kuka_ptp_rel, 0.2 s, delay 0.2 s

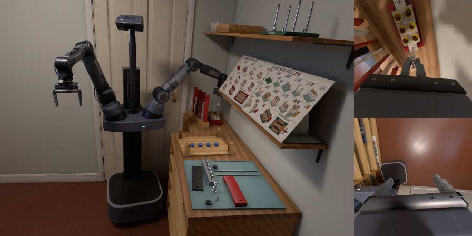R joints -11 1 -29 93 -19 81 -16, 363 -400 349, 0 0 -100, 0 -100 0, 110. L joints 96 27 0 63 2 70 51, 9 739 209, 0 0 -100, 54 84 0, 14. Torso joints 575. Base. Camera 1655 -185 772, -88 29 -37, 29 95 7

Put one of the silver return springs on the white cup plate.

L: PTP_REL {A1 0.00, A2 0.05, A3 0.00, A4 -0.05, A5 0.00, A6 0.01, A7 0.00}
L: GRIP(8.9)
